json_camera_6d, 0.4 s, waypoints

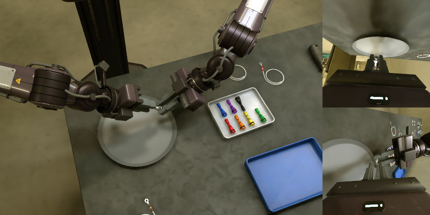R -36 -3 830, 69 11 72, 70 -38 -61, 17. L 2 1 863, -73 52 44, 32 83 -45, 15. Base. Camera 824, 1 -48 -88
{"right": {"position": [-0.036, -0.003, 0.830], "rotation": [-0.211, -0.917, 0.340, 0.697, -0.385, -0.605], "gripper": 0.017}, "left": {"position": [0.002, 0.001, 0.863], "rotation": [0.602, 0.188, 0.776, 0.324, 0.831, -0.452], "gripper": 0.015}, "base": [0.000, 0.000, 0.000]}

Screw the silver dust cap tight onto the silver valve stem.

{"right": {"position": [-0.036, -0.003, 0.830], "rotation": [-0.421, -0.742, 0.521, 0.593, -0.660, -0.462], "gripper": 0.017}, "left": {"position": [0.002, 0.001, 0.863], "rotation": [0.601, 0.187, 0.777, 0.324, 0.831, -0.451], "gripper": 0.000}, "base": [0.000, 0.000, 0.000]}
